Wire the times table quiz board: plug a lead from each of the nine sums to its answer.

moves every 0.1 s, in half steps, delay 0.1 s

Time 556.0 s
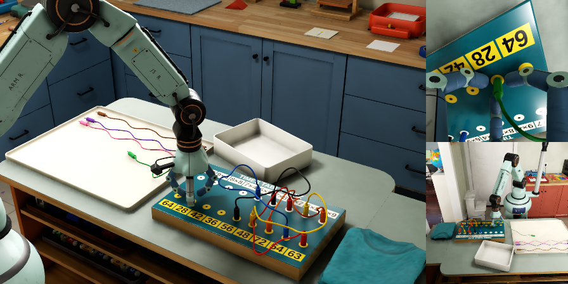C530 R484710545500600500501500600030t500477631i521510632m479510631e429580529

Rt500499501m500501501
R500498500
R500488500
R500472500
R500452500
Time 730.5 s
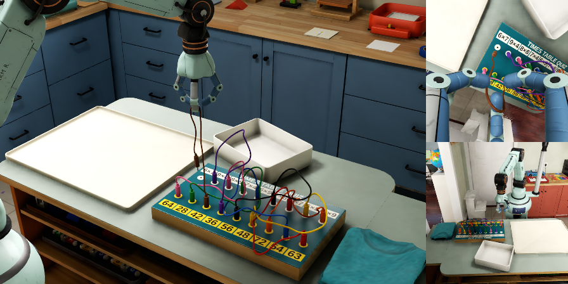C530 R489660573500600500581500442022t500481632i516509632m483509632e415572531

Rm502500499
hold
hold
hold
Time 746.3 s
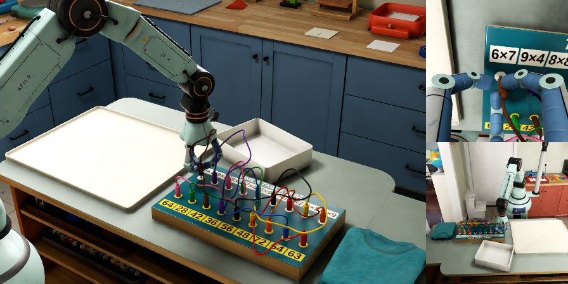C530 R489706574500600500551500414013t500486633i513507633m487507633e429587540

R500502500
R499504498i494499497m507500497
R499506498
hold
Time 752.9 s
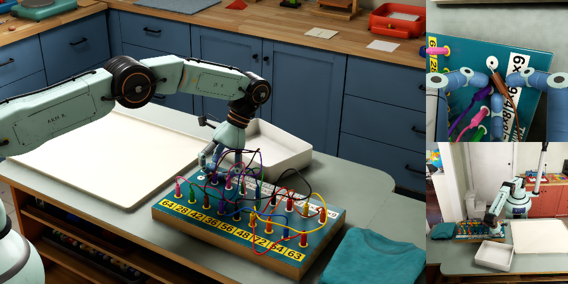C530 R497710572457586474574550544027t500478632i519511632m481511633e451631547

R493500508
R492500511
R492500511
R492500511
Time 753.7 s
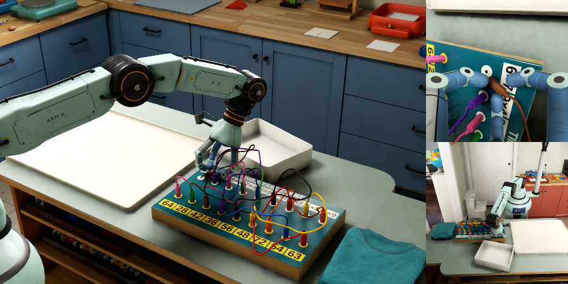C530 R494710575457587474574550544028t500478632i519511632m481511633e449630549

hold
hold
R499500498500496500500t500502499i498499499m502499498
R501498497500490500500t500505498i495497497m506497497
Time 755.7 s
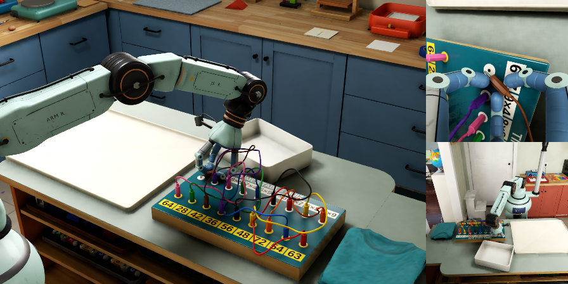C530 R494711574457587474574550545024t500480633i517510632m483510632e449629548

hold
hold
Rt500504500i497498500m503499500
R501502502t500503499i497498499m503498499
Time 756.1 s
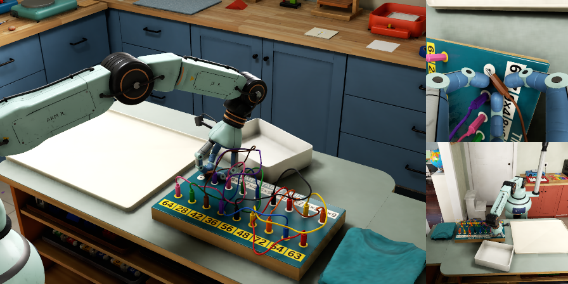C530 R494711574457587474574550545024t500480633i517510632m483510632e449629548

Rt500506497i492496496m508496496
Rt500509495i488493492m512493492
Rt500510494i488493491m513493491
Rt500506497
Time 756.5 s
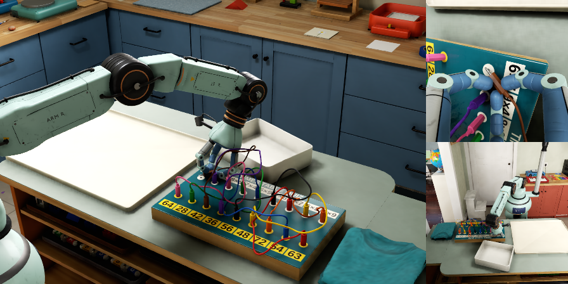C530 R494711574457587474574550545012t500486630i513507631m487506631e450629548

Rt500502500i488495491m512497492
Rt500499503i487495491m513498492
R500496500t500498504m513499492
R500492500t500495506i491498494m510502495
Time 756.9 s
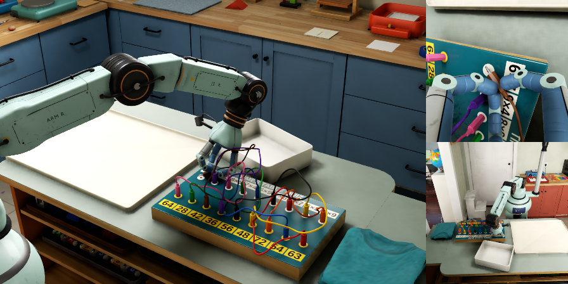C530 R494711574457586474574550545008t500492626i513506631m487503631e450629548

R499488498t500495505m509503495
R499484498i493498495m508504496
R500482500i494498496m507504497
R501484502t500501499i496498497m504501498
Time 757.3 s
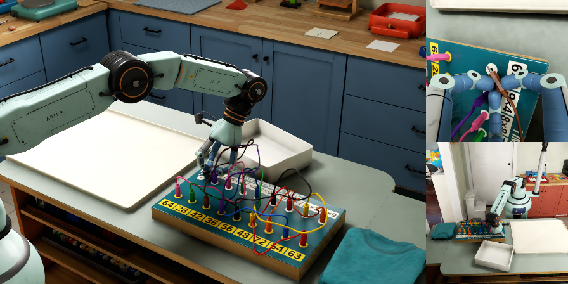C530 R494708574457587474574550545011t500487631i513507631m488505631e449627548

R500490500
Ri495499497m503497497
Rt500501499i494499497m504497497
Ri494499496m505498496
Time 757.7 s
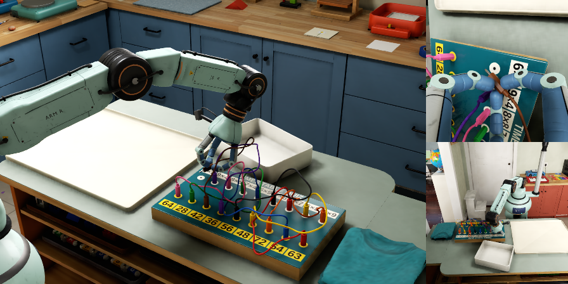C530 R494706574457587474574550545011t500488630i513506631m488505631e449626548

Ri494498496m506499496
R499498503i493498496m507499496
R495494507
R488490511499502498500i494499496m506499496
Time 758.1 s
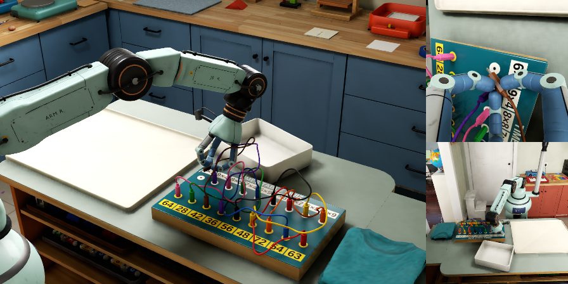C530 R494706574457587474574550545010t500488630i513506631m487504630e449626548

R482484517500504496500
R476478520497508490500
R473476521494514481500t500499501i495500497m505500497
R471478518492522473500t500500501i494498496m507500496
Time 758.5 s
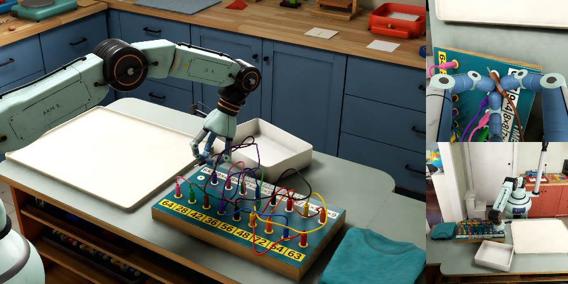C530 R491703577460588474577548542010t500488630i513507631m487504630e446619549

R472482511490532465500t500502498i493496495m507499496
R476486506487538459500i492496495m508499496
R483490502483540457500t500503498i491496494m509498495
R488494499482540455500i490496493m510498494
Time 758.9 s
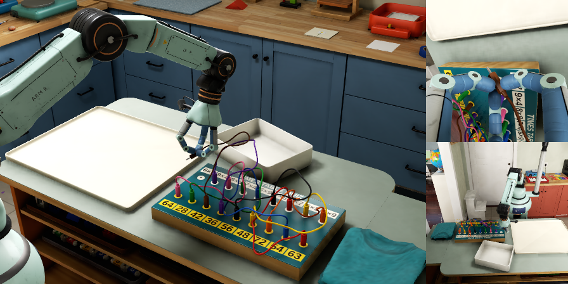C530 R485699580481594474596524515009t500489628i513506631m487504630e433599550

R494500497482540455500
R499502494481540453500
R501504493481540453500t500500501m509500495
R499504494483540452500i491497494
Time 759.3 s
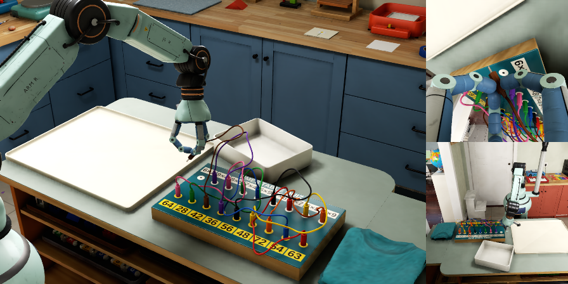C530 R485699579502594465599494488009t500490628i513506631m488503630e427594552

R501502493487540450500t500499501
R501504493490538448500m508501495
R501504493493536449500t500499501i492497495m508501496
R501506490497532452500
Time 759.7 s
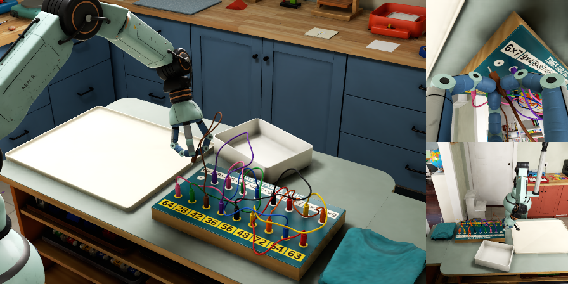C530 R486699577523585452582457463009t500489629i513506631m488503630e422594556

R507510487499526460500
R510512485499518469500
R511512483498510480500m508502496
R511510483500506491500i492498495
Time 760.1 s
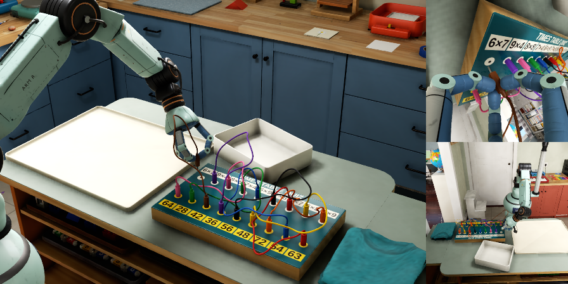C530 R487701575538574445556434450009t500489629i513506631m488503630e421596559

R511508487
R507506492499500498500
hold
hold
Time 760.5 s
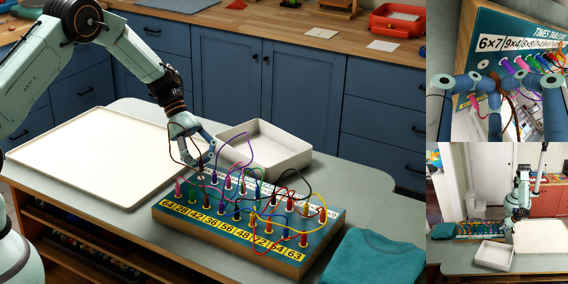C530 R490703572539572443552432449010t500489629i513507631m488503630e422597559

hold
R500500500499500503500
R499504503496502509500
R498508505493502513500
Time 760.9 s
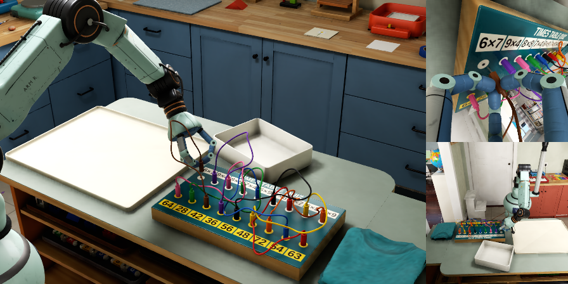C530 R489703572539572443553432449010t500489629i513507631m488503630e422597559

R499508503493500508500
R500502500m508502496
hold
hold
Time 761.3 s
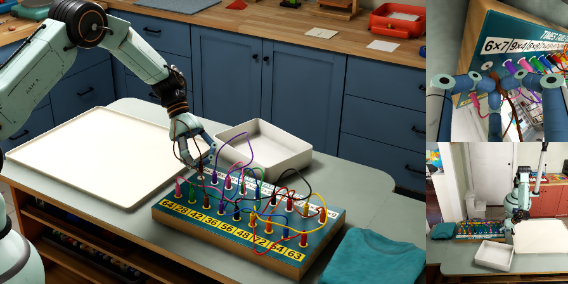C530 R489704572534572440556433452010t500489629i513507631m488503630e424600561

Rt500501499i493497495m506500496
hold
R500502500
Rm507500496
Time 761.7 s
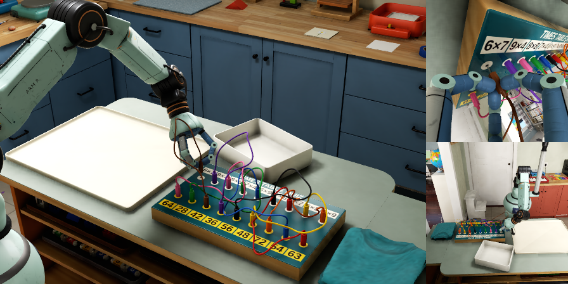C530 R489704572534572440556433452009t500489629i513506631m487503630e424600561

R502504499i492496495m508500496
R502504499i492496494
R500504500m508500495
R500504500
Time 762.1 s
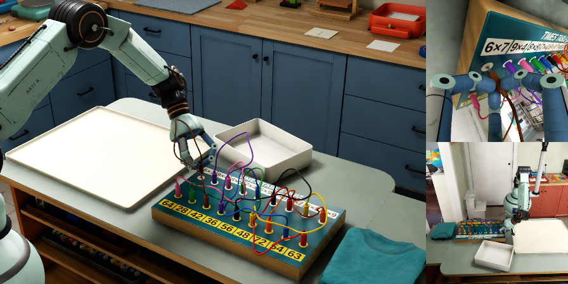C530 R489705572534572440556433452009t500489629i513506631m488503630e424600561

R500504500
R500504500
Rt500501499i491497494
R500502500m509499496
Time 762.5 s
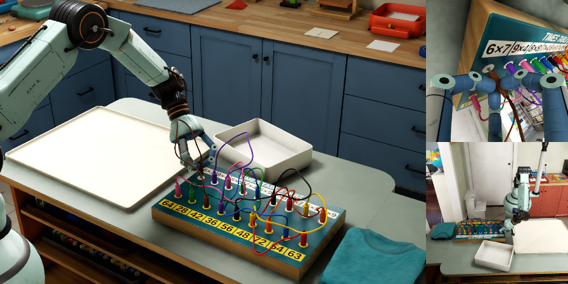C530 R489706572534572440556433452009t500489629i513506631m488503630e424601561

Rm509499495
R500502500t500501501m508500496
Rt500499501i492498495m507501496
Rt500500501i491497494m508500496
Rt500501500i490496493m509499494
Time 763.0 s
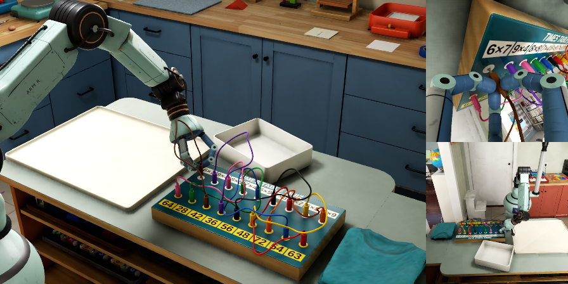C530 R489706572534572440556433452009t500489628i513506631m487503630e424601561

R500502500505502502500i491496494m509499495
R500502500515504506500t500501500
R500502500522506511500t500499501i492497495m507500497
R502500499528506514500t500498502i494498497m505502498
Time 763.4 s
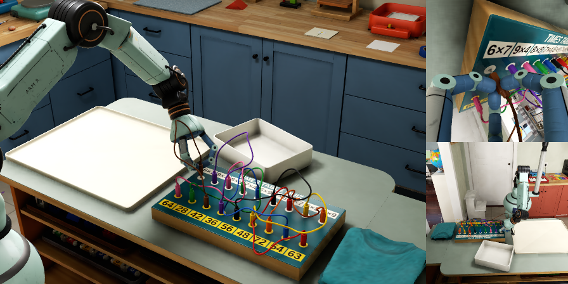C530 R489706572531577444557438446009t500490629i513507631m487503630e424599560

R500500500533506514500t500499501i495498497m505501498
R500500500534508516500t500500499m506500497
R502500499535508518500i494497496m507499496
R502500499525504512500t500501499i493497496
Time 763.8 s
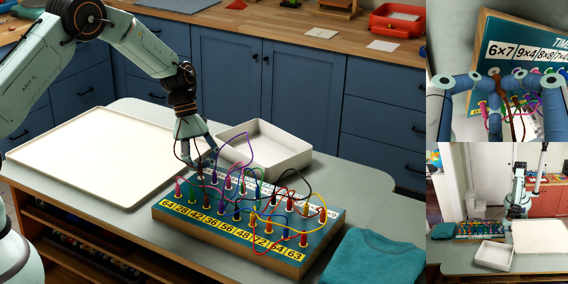C530 R489706573519591464560460430010t500489629i513506631m487504630e426593552

Rt500501499i492497495m508499495
Rt500502499i491496494m509498494
hold
R500500500505502502500m509499495
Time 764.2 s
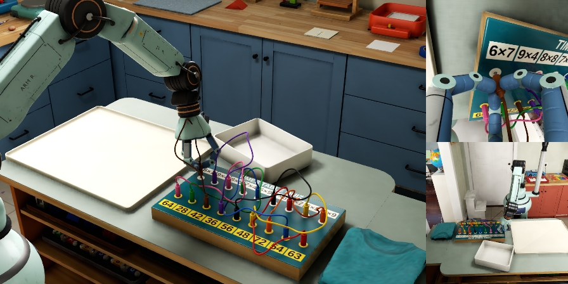C530 R489706573515594471560468427009t500490628i513505630m487503630e426591549

R501498502515504508500i492497495
R501498502525504512500i492498495
R502498499530506513500m508499496
R502500499530506513500t500497501i495500497m505501498
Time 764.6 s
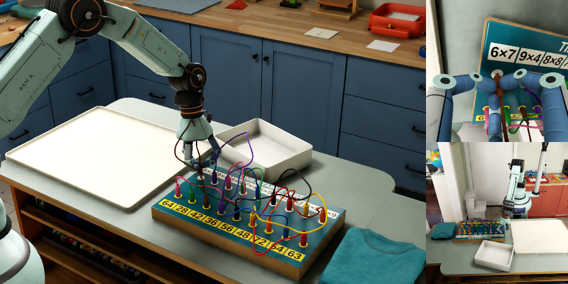C530 R489706573508598483560481422009t500490628i513505630m487503630e427589546

R502500499526506511500i496500498
R502502499518504508500t500498501
R502502499509502504500m505501498
Rt500502499i493498496m507499496
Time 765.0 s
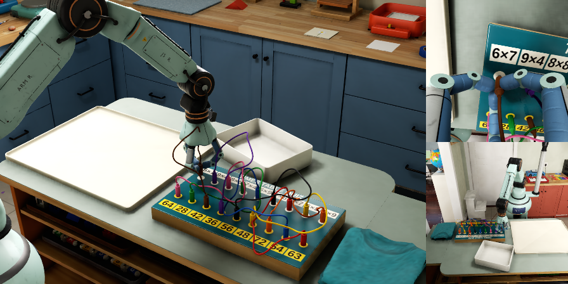C530 R489706573500600499558499418011t500487629i513506630m487504630e429587541

Rt500503498i492497495m509498495
Rt500504498i490496494m510497494
Rt500501500i492498496m508498496
R499502498t500500501i494499496m507499496
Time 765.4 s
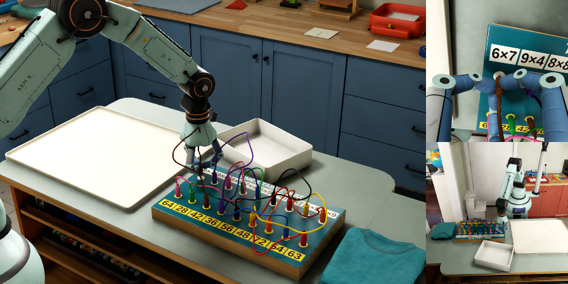C530 R489706573500600500557500418009t500490628i513505630m487504630e430587540

R501502497t500501500i492498496m509499496
R501504497t500502499i491497495m510498495
R501506497i491497494m510498494
R501508497
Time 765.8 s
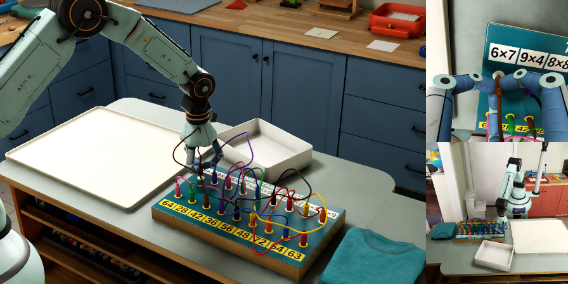C530 R489707573501600500557500418009t500490629i513505630m487504630e430587540

R502508499
R502508499
hold
R500504500
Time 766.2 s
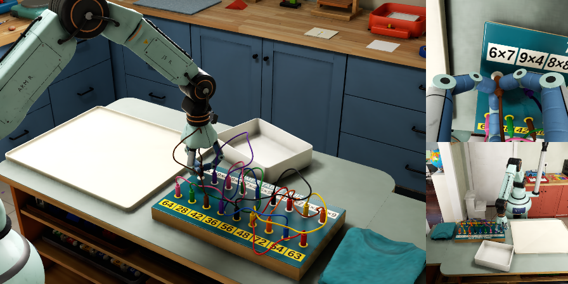C530 R489707572500600500557500418009t500490628i513505630m487504630e430587540

hold
Ri491498495
hold
Rt500506496i485495490m515494489
R498502501t500511491i479491481m522491481
Rt500512491i478491481
R498506501m522490480
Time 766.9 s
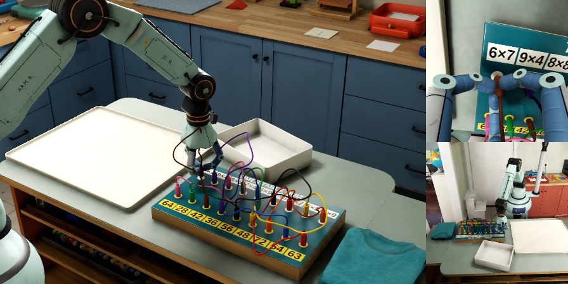C530 R489707572500600500557500418008t500490628i513505630m487504630e430587540

R500510500
R500514500
R500516500
R500520500t500511492
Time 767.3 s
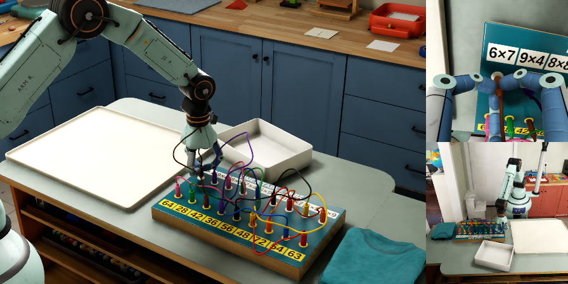C530 R489708572501600500557499418008t500490628i513505630m487505630e430588540

R500522500
R500526500
R500522500
hold
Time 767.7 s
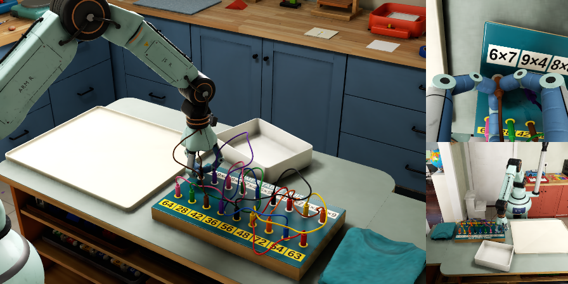C530 R489710573501600500557499418009t500490628i512506629m487504629e431589541

hold
R500510500
R500502500
R500498500501500502500
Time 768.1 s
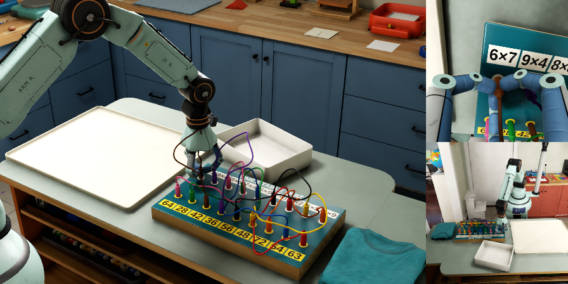C530 R489710573501600500557499418009t500490628i512506629m487504630e431589541

R500496500
Rt500509493i482491485m519492484
R500496500t500506495i485493488m516494487
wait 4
R500494500
hold
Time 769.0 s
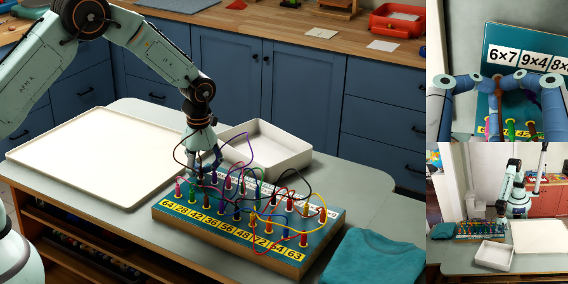C530 R489709573500600500557500418008t500490629i512505630m487504630e431588540

R500494500
hold
hold
hold
R498496501
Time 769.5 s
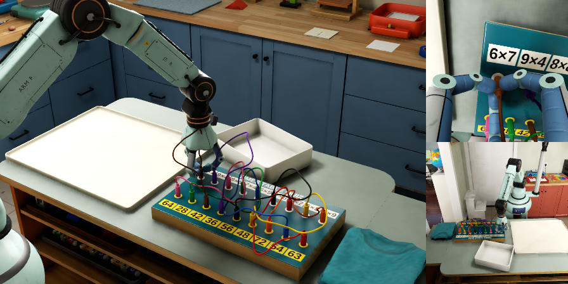C530 R489709572500600500557500418008t500490629i512505630m487504630e431588540

hold
hold
hold
R500498500t500504497i488494491m514495490
Rt500503498i490495493m512496492
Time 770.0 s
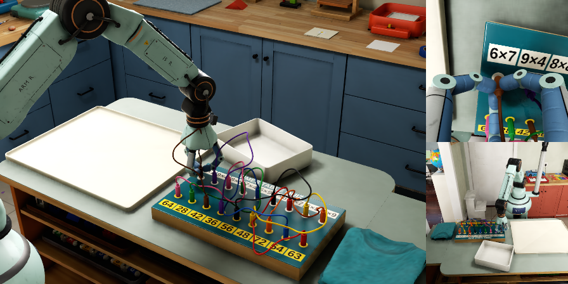C530 R489708573500600500557500418008t500490629i512506630m487504630e430588540

R500494500t500502498i491496494m510497493
R501492497t500501499i492497495m509498494
R501490497i493498495m508498495
R502488499t500501499m507499495
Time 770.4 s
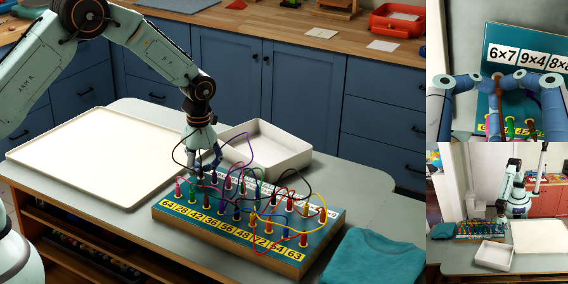C530 R489708572500600500557500418008t500489629i512505630m488504631e430588540

Rt500501499i494499496
Rm506499496
hold
Rt500501499i495499496m505498496
Rt500502498i493497495m507497495
Rt500507495i488494490m513494490
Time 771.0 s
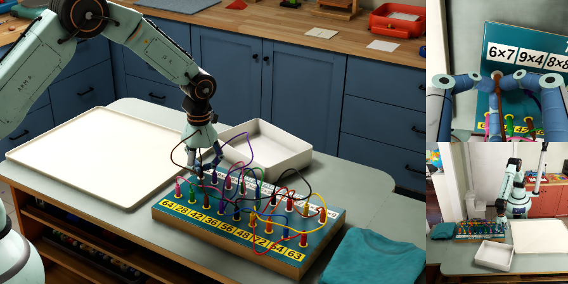C530 R489707572500600500557500418009t500489629i512505630m488504631e430587540

Rt500508494i486493489m515493488
R499492498t500511493i483492487m517492486
R499488498
R500486500t500512492i482491486m518491485
R500486500t500514489i480490482m521490481
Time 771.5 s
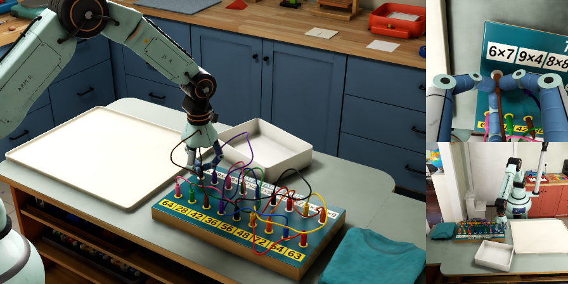C530 R489706572500600500557500418008t500489630i511505631m488504631e430587540

Ri479489480m522489479
Rt500515488i478488479m523488478
hold
hold
hold
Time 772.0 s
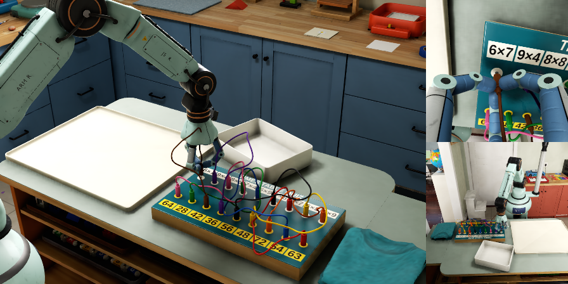C530 R489705572500600500557500418008t500490630i511505631m488504631e429586539

hold
R500504500
R500506500
Rt500516487i477488477m523487477
hold
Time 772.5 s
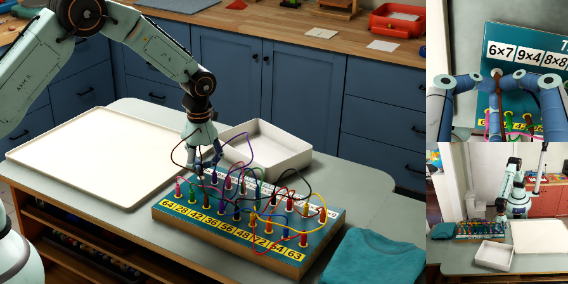C530 R489705572500600500557500418008t500490630i511505631m488504631e429586539

hold
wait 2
R500508500
R500512500
R500516500
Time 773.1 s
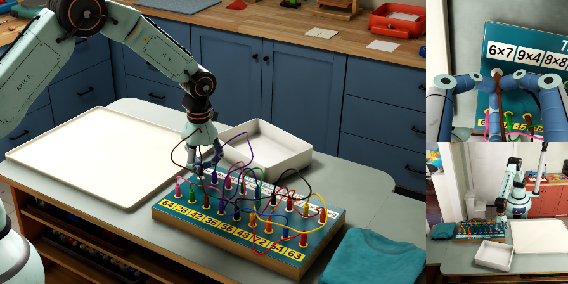C530 R489705572500600500557500418008t500490630i511505631m488504631e430587539

R500516500
R500520500
R500524500
R499526498t500515489i477488478m525489478
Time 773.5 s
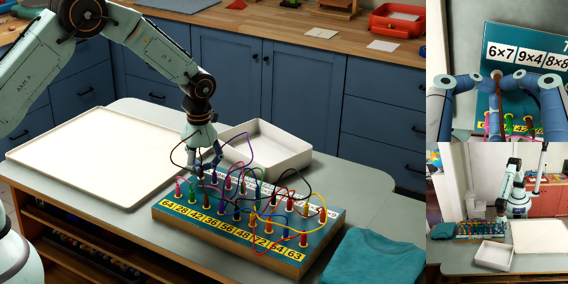C530 R489707572500600500557500418008t500490629i511505631m487504631e430587540

R499526498
R501522497
hold
hold
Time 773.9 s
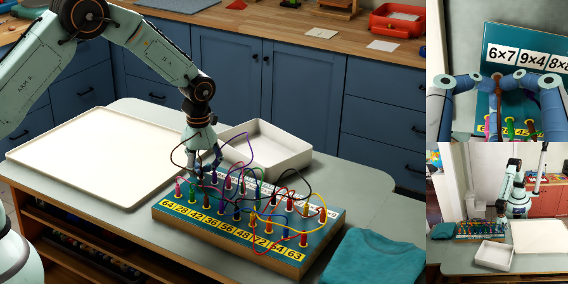C530 R489709572501600500557500418008t500489630i512505631m488504631e431588540

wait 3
R501514497
hold
R501510497
R499504498
R499500498
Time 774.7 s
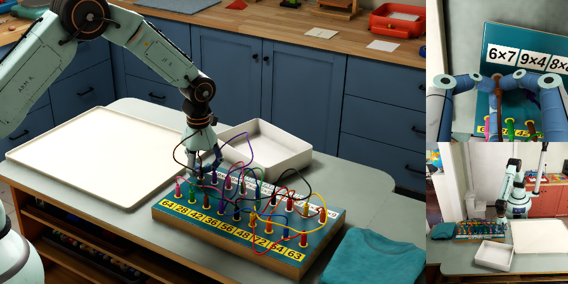C530 R489709572500600500557500418008t500490630i512505631m488504631e431588540

R499498498
R500496500
hold
Rt500515487i476488477m524488476
hold
Rt500515488i477488478m523489477
R500498500t500507495i488494491m513494491
R500502500t500499500i499500500m501500500
Rt500497500i502501500m498501500
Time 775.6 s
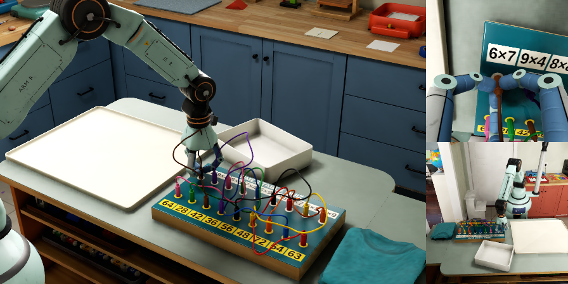C530 R489709572500600500557500418008t500490630i512505632m488504632e431588540

Rt500495500i504502500m496502500
Rt500492501i506504500m494505500
Ri506505500m495505500
Rt500495502i503503501
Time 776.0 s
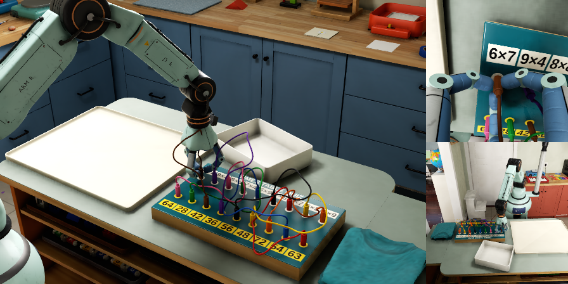C530 R489709572500600500557500418017t500484631i515507632m485506632e431588540

Rt500498501m499502500
Rt500498501i501501501m499501501
Rt500498500
R496498505
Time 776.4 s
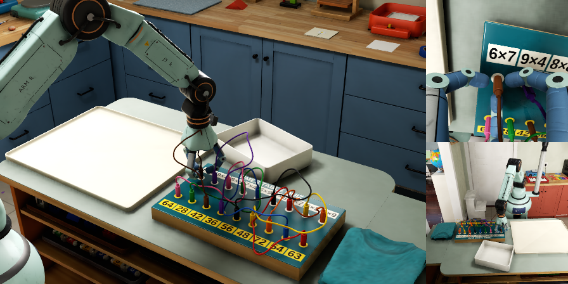C530 R489709572500600500557500418026t500479632i519510633m481510632e431588540

R490496510t500499500
R481492519500498500500
R473488530500494500500
R464480542500486500500
